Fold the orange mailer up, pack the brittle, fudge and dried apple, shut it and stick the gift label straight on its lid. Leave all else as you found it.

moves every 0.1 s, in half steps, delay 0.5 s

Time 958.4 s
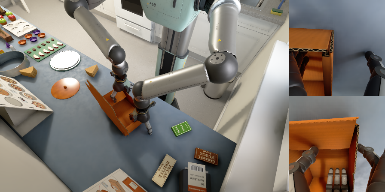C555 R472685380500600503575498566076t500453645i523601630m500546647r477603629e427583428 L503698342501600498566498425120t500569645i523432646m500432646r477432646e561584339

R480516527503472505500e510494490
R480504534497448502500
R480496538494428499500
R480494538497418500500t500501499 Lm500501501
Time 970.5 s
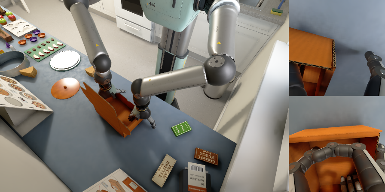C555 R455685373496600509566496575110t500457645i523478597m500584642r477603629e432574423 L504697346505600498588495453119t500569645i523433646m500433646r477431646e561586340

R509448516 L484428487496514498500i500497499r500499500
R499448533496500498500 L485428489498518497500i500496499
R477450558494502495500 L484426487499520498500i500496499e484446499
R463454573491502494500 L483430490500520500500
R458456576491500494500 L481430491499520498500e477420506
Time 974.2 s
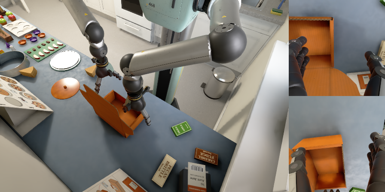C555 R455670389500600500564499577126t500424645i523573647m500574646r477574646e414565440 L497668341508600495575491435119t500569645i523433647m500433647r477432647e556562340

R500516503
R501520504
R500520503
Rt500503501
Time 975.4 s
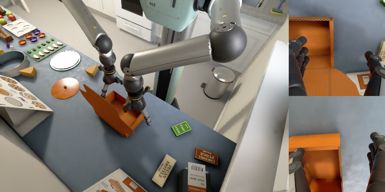C555 R459680388498600496562504578126t500422644i523573647m500574646r477574646e417570437 L498668341508600495575491435119t500569645i523433647m500433647r477432647e555562340

Rt500508504
hold
Rt500509504
Rt500510504
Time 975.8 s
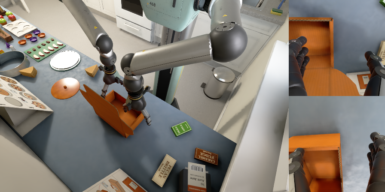C555 R459680388497600495562506578126t500421643i523573647m500574646r477574646e417571437 L498668341508600495575491435119t500569645i523433647m500433647r477432647e555562340

Rt500510505
R496520505t500511505 L500498497t500499500r500501500
R496490505 L540496477501498502500t500495500i500503500m500503500r500504500
R495454506t500511505 L586494449502496503500t500492500i500507500m500507500r500508500
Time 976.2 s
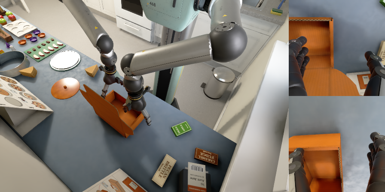C555 R459681388496600494562507578126t500421643i523573647m500574646r477574646e417571437 L498668341508600495575491435119t500569645i523433647m500433647r477432647e555562340

R466444524 L605498423501494504500t500490500i500510500m500510500r500510500
R429452548t500499499 L598502409501494504500t500491500i500510500m500510500r500510500e590496493
R402466566t500494497 L575510395502494503500t500493500i500510500m500510500r500511500
R395470567t500493497e453472589 L550516387502494503500t500495500i500511500m500510500r500511500
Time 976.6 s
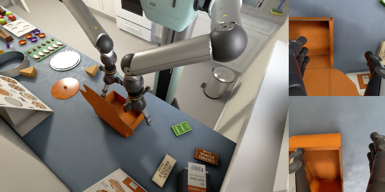C555 R458679388497600495562506578126t500424645i523573647m500574646r477574646e417570437 L501668339507600495575491435117t500568645i523434647m500433647r477434647e559562339

R393472563e460474592 L532524379502492503500t500495500i500510500m500510500r500505500
R398474560502500499500e469478588 L523530373502492503500t500493499i500504499m500504499r500505500
R431482541 L514530385502494503500t500492499i500503499m500504499
R479492515 L505524406501496502500t500497500i500503500m500503500r500504500
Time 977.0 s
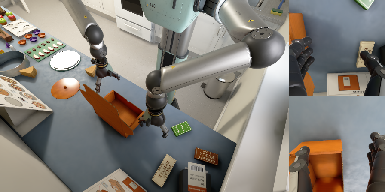C555 R445669396499600499562501578126t500429647i523573647m500574646r477574646e408563451 L521669318504600497579495438094t500557646i523446647m500446647r477446647e579562336

R501498504 L502524416500496503500t500502500i500501500m500501500r500501500e412540511
L499514447t500499500r500501500e434530510
L499502481t500496500
Lt500486499i500506500m500507500r500507500
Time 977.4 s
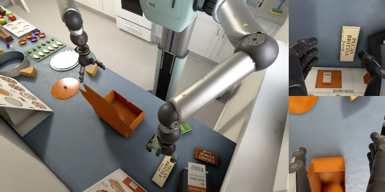C555 R425664408500600500562500578126t500425645i523573647m500574646r477574646e401558470 L526675292502600500582499442079t500551645i523454646m500454646r477454647e574568336

Lt500499500i500499500m500500501r500501500
Lt500500499i500499500m500499500r500499500
Lt500503500
R500500500
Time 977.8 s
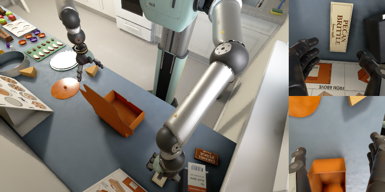C555 R424664408500600500562500579126t500425645i523573647m500574646r477574646e401558470 L526678279501600501583500444077t500549645i523456646m500456646r477455647e562573338

R500500497
L504498502
hold
hold
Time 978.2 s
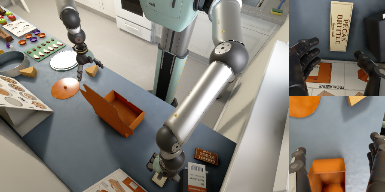C555 R425664409500600500562500578126t500424645i523573647m500574646r477574646e401558470 L526678280500600500583500444072t500546645i523456646m500456647r477457647e562573338

L502502503
L505518504
L510536503e485544506
L510546503e480556509
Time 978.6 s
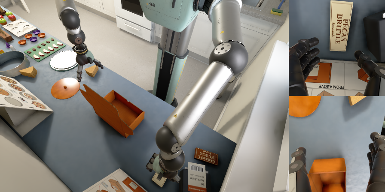C555 R424664408500600500562500579126t500424645i523573647m500574646r477574646e401558469 L526678279501600500583500444073t500546645i523456646m500456647r477456647e562573338

L508548504e475558513
L505546504500500500500e464552515
L505548507
L502546506
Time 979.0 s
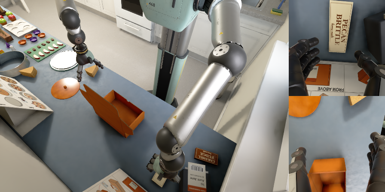C555 R424664408500600500562500578126t500424645i523573647m500574646r477574646e401558469 L527682279501600500583500444073t500546645i523456646m500456647r477456647e562577338

L503542505
L501526504
L505512507
hold
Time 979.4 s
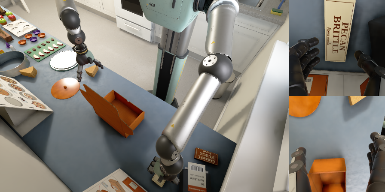C555 R424664408500600500562500578126t500424645i523573647m500574646r477574646e401558469 L528693279501600501583500444073t500546645i523456646m500456647r477456647e557588341

hold
Lt500498500i500502500m500502500r500502500
R502498499 Lt500495500i500505500m500505500r500505500
hold
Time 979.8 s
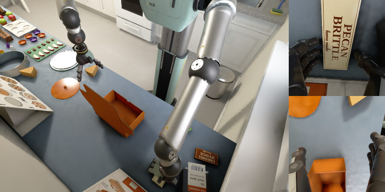C555 R424664409500600500562500578126t500424645i523573647m500574646r477574646e401558469 L527698279500600500583500444073t500546645i523456646m500456646r477456646e553593344

Li500505500m500505500r500506500
Li500505501m500506501r500506501
Lt500495501i500505501
Lt500495500i500505500
Lt500495500i500505500m500505500r500505500
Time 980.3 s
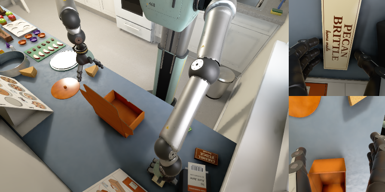C555 R424664408500600500562500578126t500424645i523573647m500574646r477574646e401558469 L527698279500600500583500444072t500546645i523457646m500457646r477457646e553593344

Li500505500
Lt500495500i500505500
Lt500495500m500505500r500505500
Lt500495500m500505500
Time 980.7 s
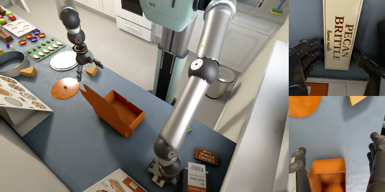C555 R424664408500600500562500578126t500424645i523573647m500574646r477574646e401558469 L527698279500600500582501443068t500544645i523459647m500459647r477459646e553593344

Lt500495500i500505500r500505500
Lt500495500m500505500
Lt500495500i500505500m500505500
Lt500495500r500505500
Lt500495500m500505500
Lt500495500i500505500
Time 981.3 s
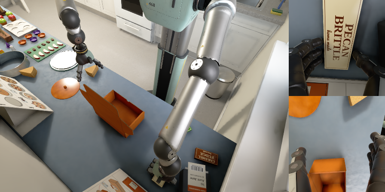C555 R424664408500600500562500578126t500424645i523573647m500574646r477574646e401558469 L527698279500600500583500444062t500542645i523464646m500462646r477462646e553593344

Lt500495500m500505500r500505500
Lt500495500
Lt500495500i500505500m500505500
Lt500495500r500505500
Lt500495500m500505500
Lt500495500i500505500r500505500
Lt500495500m500505500
Lt500499500i500505500
Lm500501500r500500501
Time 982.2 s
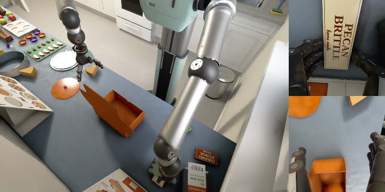C555 R424664408500600500562500578126t500424645i523573647m500574646r477574646e401558469 L527698279500600500583500444055t500539645i523467646m500467646r477467646e553593344

Lt500497499i500501500r500501500
Lt500489499i500504500m500504500r500504500
Lt500483497i500508499m500508499r500507499
Lt500481496i500510498m500509498r500509498
Li500511498m500511498r500511498
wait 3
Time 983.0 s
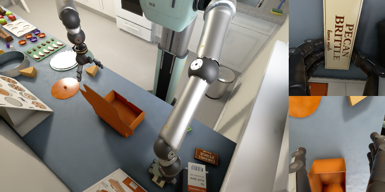C555 R424664408500600500562500578126t500424645i523573647m500574646r477574646e401558469 L527698279500600500583500444052t500537645i523467646m500468646r477468646e553593344

hold
L508472504
L509432506
L512392514500502500500
L517382535500506500500
L519396558500520500500
L517424576500536500500
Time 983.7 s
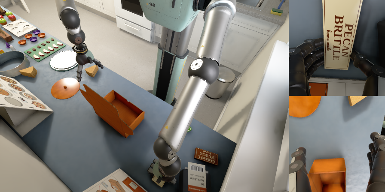C555 R424664408500600500562500578126t500424645i523573647m500574646r477574646e401558469 L527696279501600501583500444050t500536645i523468646m500469646r477469646e555591342

L504444593502546499500
L488460609502550499500
L467476616502552499500
L451486618502554499500
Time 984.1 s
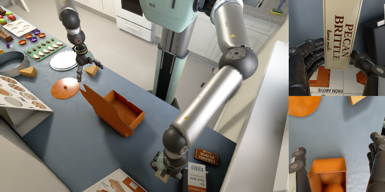C555 R425664408500600500562500578126t500424645i523573647m500574646r477574646e401558469 L530675286500600500579500438050t500536645i523468646m500469646r477469646e575572336

L435494612503554500500e462490498
L423500606503554500500e439492497
L414502597502552499500e418496499
L406504593500554500500e405500504
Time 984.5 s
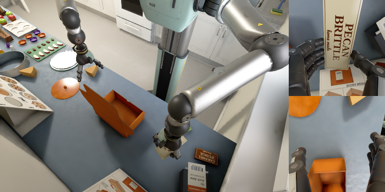C555 R425664408500600500562500578126t500424645i523573647m500574646r477574646e401558469 L528666308501600499551499414050t500536645i523468646m500469646r477469646e588564336

L403506585501554502500e399502510
L401504578503552500500e392502517
L397504575503552500500e386502526
L396504571501552502500
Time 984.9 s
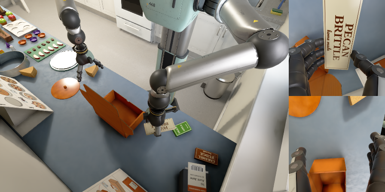C555 R424664408500600500562500578126t500424645i523573647m500574646r477574646e401558469 L512666330501600500513500401050t500536645i523468646m500469646r477469646e577563336

L394502568498554501500
L391502564500552500500
L415502550501540502500
L463500524501520502500
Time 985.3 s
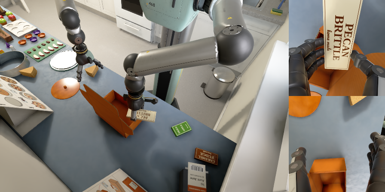C555 R424664408500600500562500578126t500424645i523573647m500574646r477574646e401558469 L490667347501600501473501404050t500536645i523468646m500469646r477469646e554563340

L496500505
hold
L506498498
L503514500
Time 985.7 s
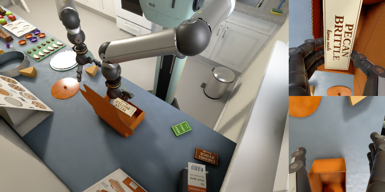C555 R424664408500600500562500578126t500424645i523573647m500574646r477574646e401558469 L467668360501600501440501420050t500536645i523468646m500469646r477469646e532564350

L500546500
L501570502
L503576500498500501500
L503576500
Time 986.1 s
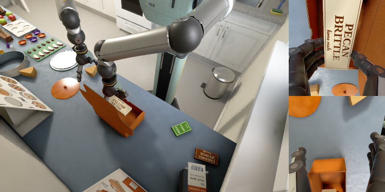C555 R425664408500600500562500579126t500424645i523573647m500574646r477574646e401558469 L466668361501600501438501421050t500536645i523468646m500469646r477469646e531564351

L504576499
L504564502e483540517
L502548503
L501526502
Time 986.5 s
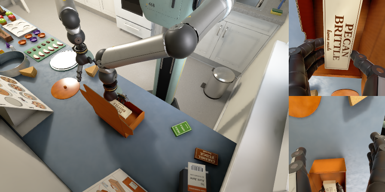C555 R424664408500600500562500578126t500424645i523573647m500574646r477574646e401558469 L466681361501600501438501421050t500536645i523468646m500469646r477469646e529572352

hold
hold
hold
L504498499
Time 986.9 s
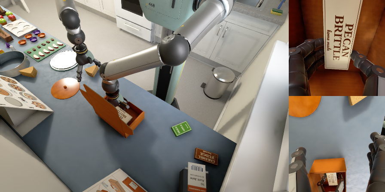C555 R424664408500600500562500578126t500424645i523573647m500574646r477574646e401558469 L466696360501600500438501421050t500536645i523468646m500469646r477469646e526581355

hold
L505498497
hold
hold
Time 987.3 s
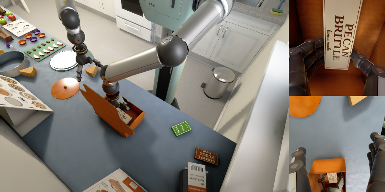C555 R424664408500600500562500578126t500424645i523573647m500574646r477574646e401558469 L466697361501600500438501421050t500536645i523468646m500469646r477469646e526582356

hold
Lt500490498i500506499m500506499r500506499
Lt500499500i500501500m500501500r500501500
Lt500501500i500499500m500499500r500499500
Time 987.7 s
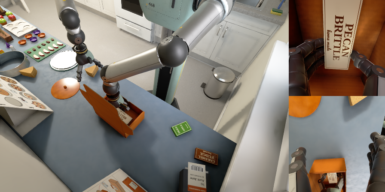C555 R424664408500600500562500578126t500424645i523573647m500574646r477574646e401558469 L466697360501600500438501421050t500536645i523468646m500469646r477469646e526582355

hold
Li500499500m500499500r500499500
Lt500501500i500499500m500499500r500499500
Lt500504500i500495500m500495500r500495500
Lt500509500i500491500m500491500r500491500
Lt500507500m500491500r500491500
Lt500503500i500494500
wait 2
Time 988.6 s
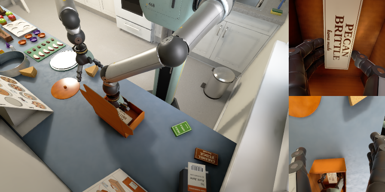C555 R424664408500600500562500578126t500424645i523573647m500574646r477574646e401558469 L466697360501600500438501421055t500539645i523466646m500467646r477467646e526582355

hold
hold
L503496500
L503494500
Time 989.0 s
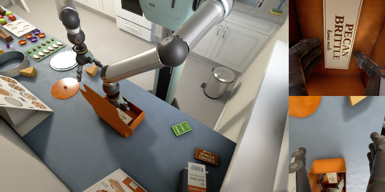C555 R424664408500600500562500578126t500424645i523573647m500574646r477574646e401558469 L466697360501600500438501421070t500545645i523458646m500458646r477458646e526582355

L503478500
L503448500
L503422500
L504414499
L504414499
L504418499
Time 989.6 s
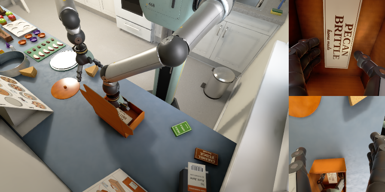C555 R424664408500600500562500578126t500424645i523573647m500574646r477574646e401558469 L466695360501600500438500421070t500545645i523457646m500457646r477457646e526581355

L501432502
L501464502
hold
hold
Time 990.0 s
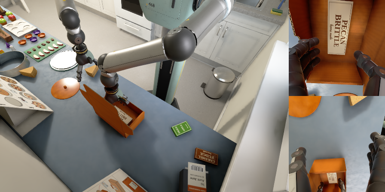C555 R424664408500600500562500578126t500424645i523573647m500574646r477574646e401558469 L467678360500600500438500421070t500545645i523457646m500457646r477457646e530570351

hold
hold
L554502479500458500500t500501500i500499500m500499500r500498500e542502476
L604506456499414498500t500504500i500495500m500495500r500495500
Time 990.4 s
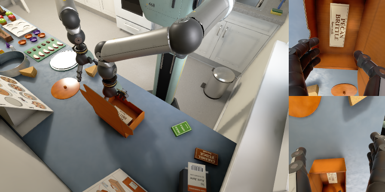C555 R424664408500600500562500578126t500424645i523573647m500574646r477574646e401558469 L466669360500600500438500421070t500545645i523457646m500457646r477457646e531565351

L624506444500400500500t500508500i500492500m500492500r500492500
L624506444500398500500t500510500i500490500m500490500r500490500
L620508447500400500500t500512500i500489500m500489500r500489500
L619508450499398498500t500512500i500489500m500488500r500489500e616518477
L619506450499396498500t500512500i500488500m500488500r500489500e614512485
